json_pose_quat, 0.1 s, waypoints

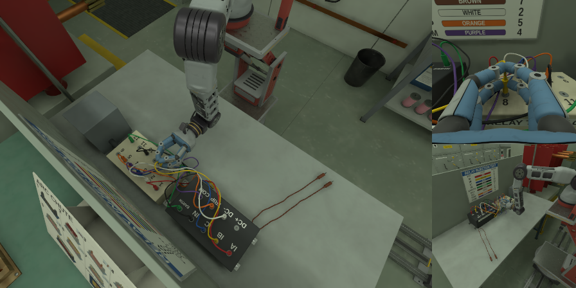R 750 173 117, 100 0 1, 0 -100 1, 0, tips 18 -2 146, 18 7 146, -18 12 145, -18 -8 144. Base. Camera 862 500 830, -36 -28 -89, -64 77 1
{"arm": {"position": [0.750, 0.173, 0.117], "rotation": [0.004, 0.704, 0.007, 0.711], "gripper": 0.000, "thumb": [0.018, -0.002, 0.146], "index": [0.018, 0.007, 0.146], "middle": [-0.018, 0.012, 0.145], "ring": [-0.018, -0.008, 0.144]}, "base": [0.000, 0.000, 0.000]}

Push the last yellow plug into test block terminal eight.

{"arm": {"position": [0.749, 0.173, 0.104], "rotation": [0.003, 0.705, 0.007, 0.709], "thumb": [0.018, 0.031, 0.120], "index": [0.018, -0.039, 0.108], "middle": [-0.018, -0.031, 0.112], "ring": [-0.018, 0.033, 0.112]}}
